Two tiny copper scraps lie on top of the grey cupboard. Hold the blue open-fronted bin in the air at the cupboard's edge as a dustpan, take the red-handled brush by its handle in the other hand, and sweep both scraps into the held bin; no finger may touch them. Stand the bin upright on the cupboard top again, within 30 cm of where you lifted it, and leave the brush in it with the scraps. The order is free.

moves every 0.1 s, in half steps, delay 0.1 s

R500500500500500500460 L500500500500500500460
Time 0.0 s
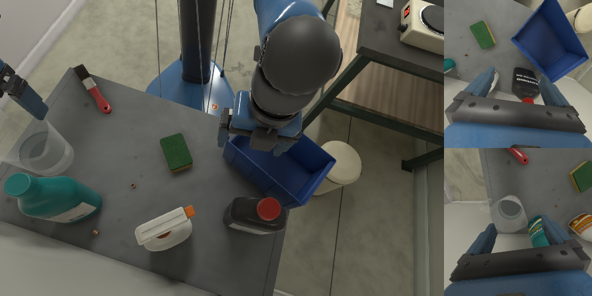C567 R417607309500600500599500487094e427570385 L524605295500600500599500487094e534570371

R506508505499496502500 L508502499499502502460
R519522511499490504500 L520508497496506502460
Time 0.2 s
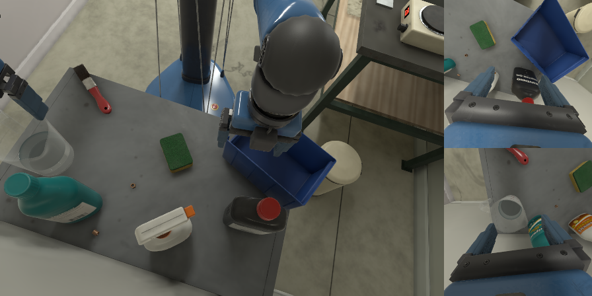C567 R417608309500600500599500488094e427570385 L524605295500600500599500487094e534570371

R536540522500482507500 L539518494492514504460
R553556536500476510500 L559526491488520506471
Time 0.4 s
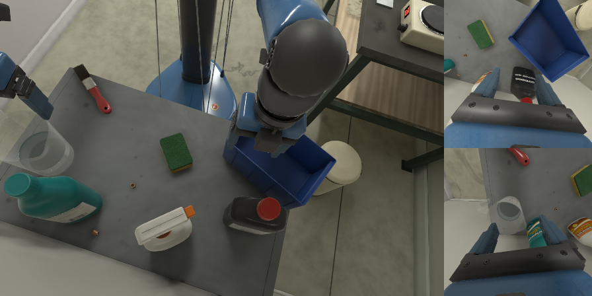C567 R419611311498600500600502492079e428573387 L527607295499600498599501484066e535571372

R562566551504470511500 L574532487485524507500
R558570560510466510500 L581534485482528507500
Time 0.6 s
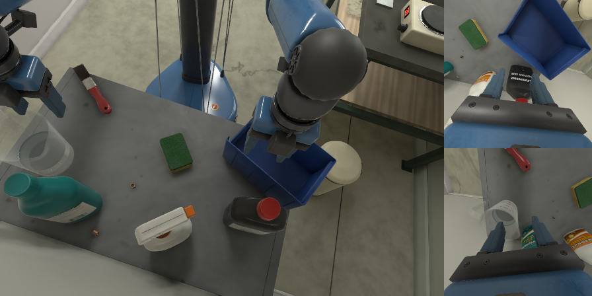C567 R426618315494600500600506503054e432578391 L534610293496600493597502475049e539573373

R541576565517464510500 L583536485482530507500
R523584569526464509500 L583536485481530509500
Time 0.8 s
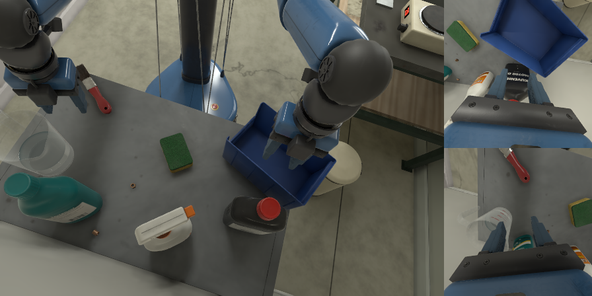C567 R432626322490599503598509517054e436584397 L543614292492599487593503465044e544576376

R506588569532464507500 L581538485481528509500
R495588571538464506500 L581538485482528507500
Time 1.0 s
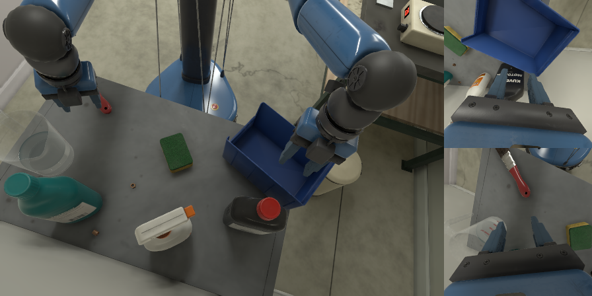C567 R434638332484598515593510535054e439588402 L554619290486597481587503452044e552579378

R493576567538468506500 L577534487482528507500
R496560559534472505500 L571530488485526507500
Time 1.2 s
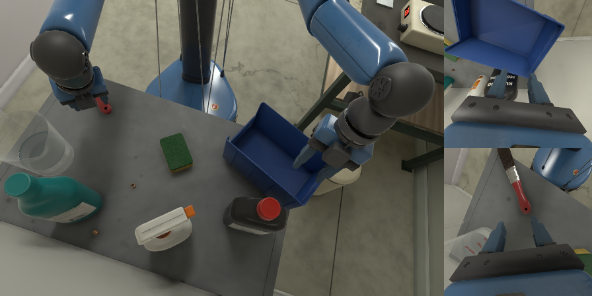C567 R433645337481595524589507545054e439589403 L561622288482596477583502444044e555579379

R500540544525480503500 L557524490488520506500
R502526531516486502500 L539516494490514503500
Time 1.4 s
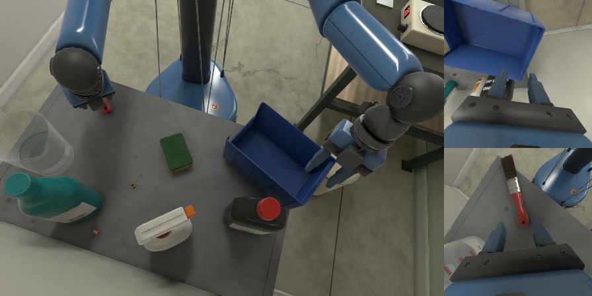C567 R432652344476591534584502555054e440589403 L570626287476594474577502436044e562577379

R500512517509492502500 L521508498
L506502499497502500500
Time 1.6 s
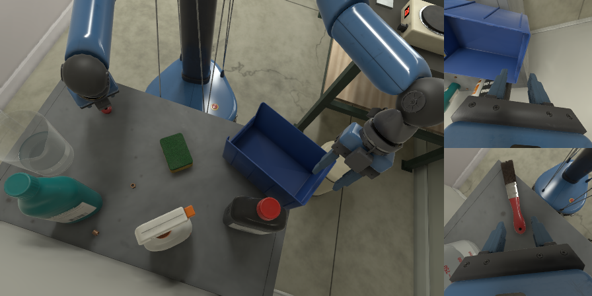C567 R433653346474589537582500558054e441589404 L572627286475593473575500434044e563577379

R499500502
hold
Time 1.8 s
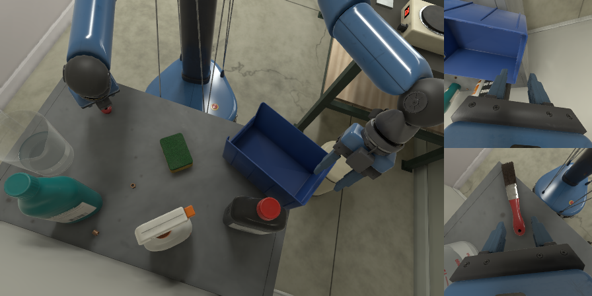C567 R432653347474589537581500558054e441589404 L572627286475593472574500433044e563577379

hold
R500506500 L502510501
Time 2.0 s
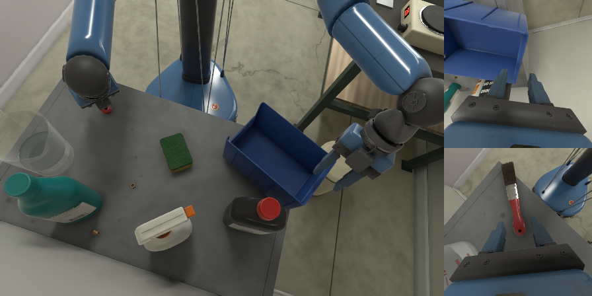C567 R432654347474589537582500558054e441589404 L572627286475593472574500433044e563577379

R499516502 L502526501
R498526503 L502542501
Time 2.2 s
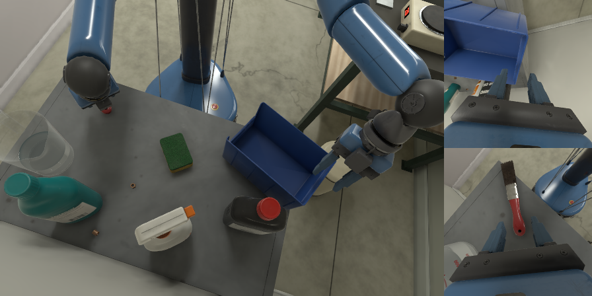C567 R432655347474589537582500558054e441589404 L572629286475593472574500433044e563577379

R495534504 L501554498501500498500
R495532504 L501554498
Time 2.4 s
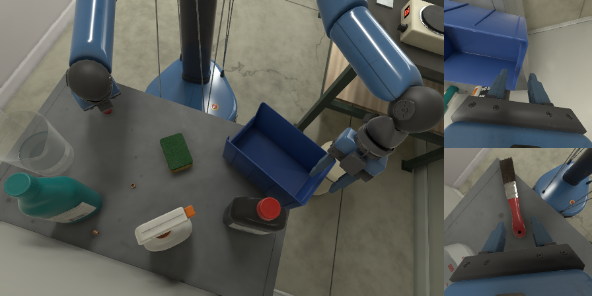C567 R432658347474589537582500558054e441589403 L573634286475593472574500433044e564577379

R495526504 L500546500
R498520503 L500534500
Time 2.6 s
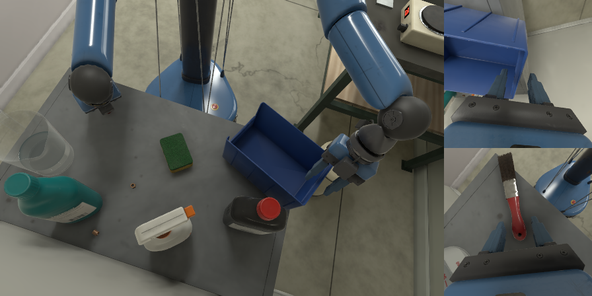C567 R432661347474589537582500558054e441589403 L573641286475593473574500433044e564576378

R498516503 L500524500
R499510502 L502514501
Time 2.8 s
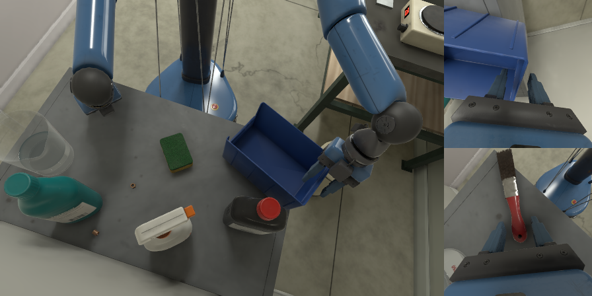C567 R431664348474589537582500558054e441588402 L573644286475593473574500433044e564575378

L502506501
hold
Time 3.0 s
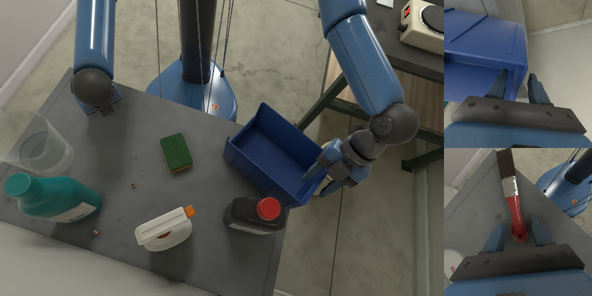C567 R431664348474589537582500558054e441588402 L573645286475593472574500433044e564574377

R499506502500500500460 L498500499500500500460
R499506502500500500460 L498500499500500500460
R499506502500500500460 L498500499500500500460
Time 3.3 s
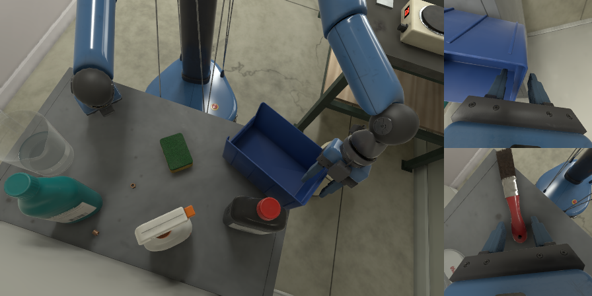C567 R431664348474589537582500558054e441588402 L573645286475593472574500433044e564574377

hold
R499506502500500500460 L500500500500500500463
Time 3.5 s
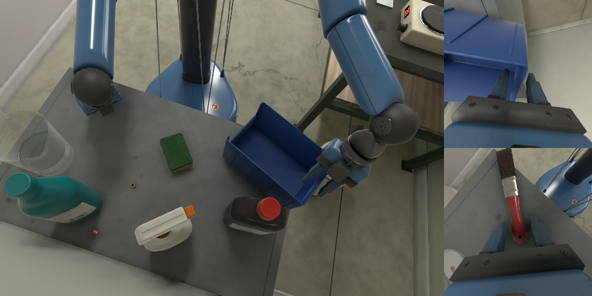C567 R431664348474589537582500558044e441588402 L573645286475593472574500433030e564574377

R499506502500500500462
hold
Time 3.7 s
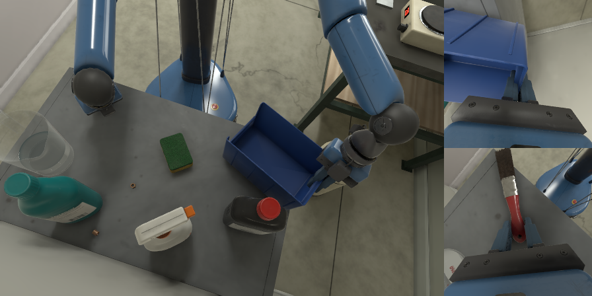C567 R432664348474589537581500558030e441588402 L573645286475593472574500433008e564574377

hold
hold
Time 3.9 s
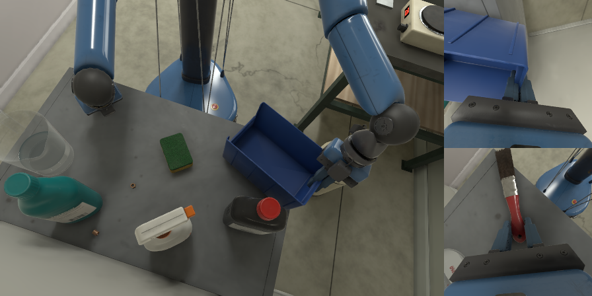C567 R432664348474589537581500558030e441588402 L573645286474593473574501433008e564574377

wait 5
L498500496
L499500494
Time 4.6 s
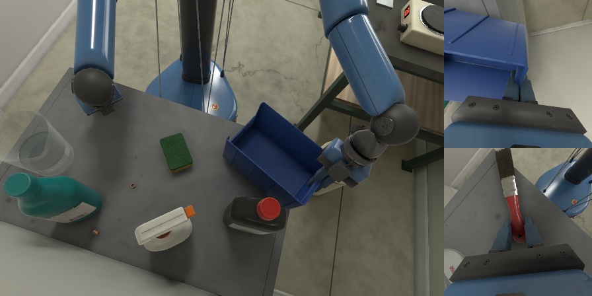C567 R432664348474589537582500558030e441588402 L573645286474593473574501433007e564573377

hold
hold
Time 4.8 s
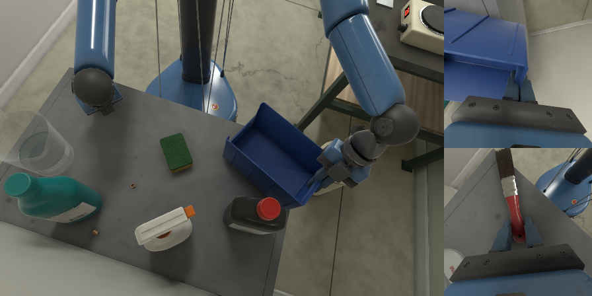C567 R432664348474589537582500558030e441588402 L573645286474593473574501433007e564573376

R496504502
R496494502 L500490497
R497480500 L498476499500498500500
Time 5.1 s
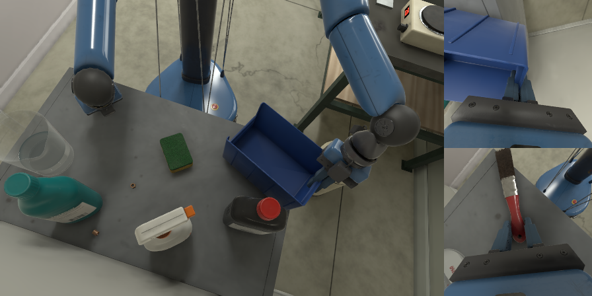C567 R431664348474589537582500558030e441588402 L573645286474593473574501433007e564573376

R499464502 L497464500503500502500
R500456503 L498456503505500506500
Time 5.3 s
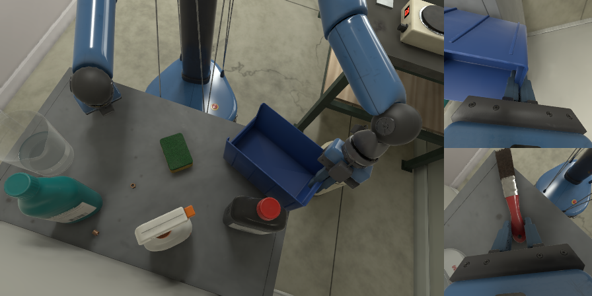C567 R431661347474589537582500558030e440590404 L573642285475593473575500433007e564574377

R500460503 L499456504
R500470503 L499468504504500505500
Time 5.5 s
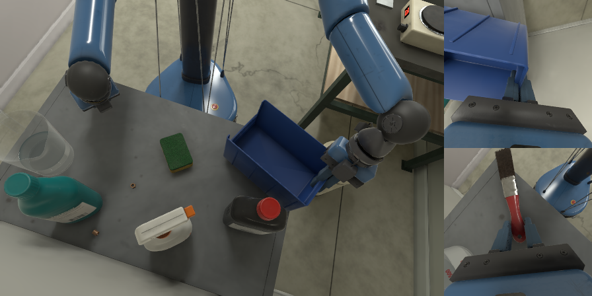C567 R431656347474589537581500558030e440590405 L572638285474593474575503433007e564574377

R500484503 L499482504
L499492502
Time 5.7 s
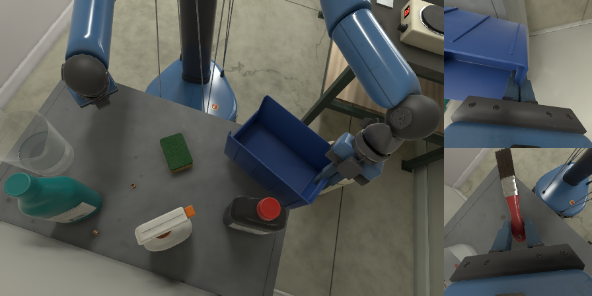C567 R431654348474589537582500558030e440591405 L572635286473593475574504433007e564574377

hold
hold
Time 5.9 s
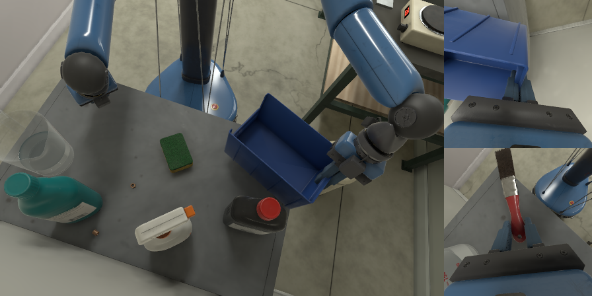C567 R431654348474589537582500558030e440591405 L572635286473593475574504433007e564574377

hold
L499496504502500504500
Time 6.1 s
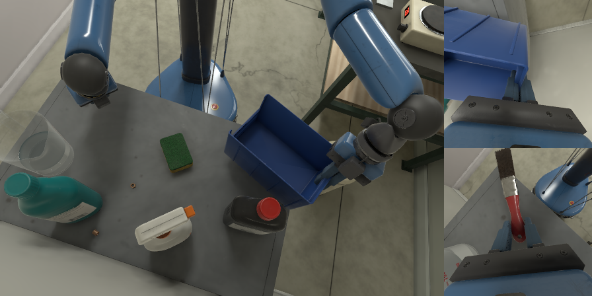C567 R431654348474589537582500558030e440591405 L572635286473593475574504433007e564574377

R499496502
hold
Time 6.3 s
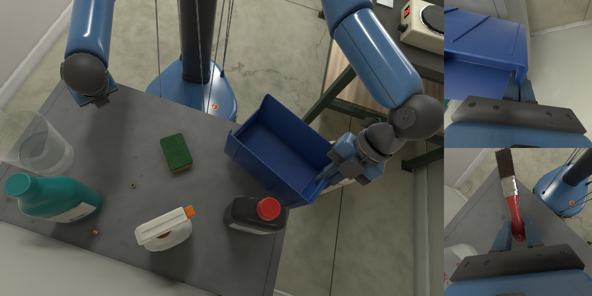C567 R431653348474589537582500558030e440591405 L572635286472593475574504433007e565574377

hold
R500500503
hold
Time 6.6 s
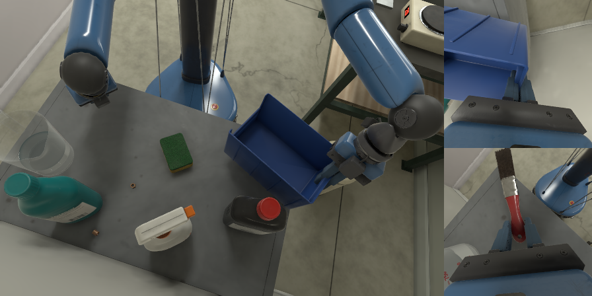C567 R431653348474589537582500558030e440591405 L572635286472593475574504433007e565574377

hold
R503490492493504500500 L489496519500498503500
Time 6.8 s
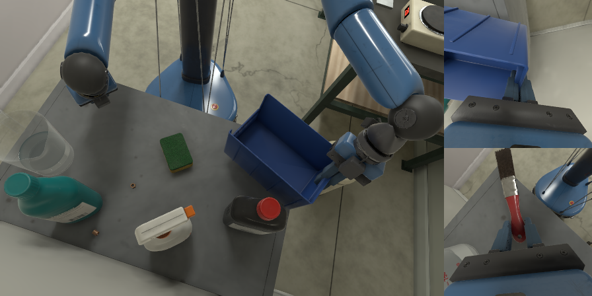C567 R431654348474589537582500558030e440591405 L572635286472593475574504433007e565574377

R509482482487506498500 L477498538498494503500
R515474469479510495500 L462500561498492503500
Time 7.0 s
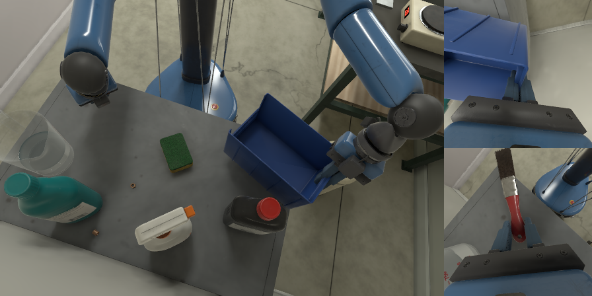C567 R432652346475590534583502556030e440591406 L571635288472593474575504434007e563580382

R520466460470512493500 L453498580498492503500
R525454446462516491500 L445500591500490503500
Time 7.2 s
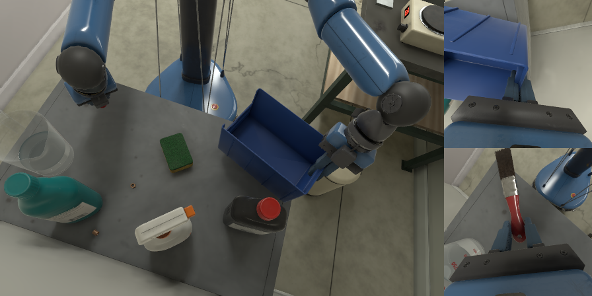C567 R433650344477593530584504554030e440591406 L568635293473592472577503436007e561584386

R529446434453518490500 L442500596500488503500
R532440427448520489500 L442500599502488501500
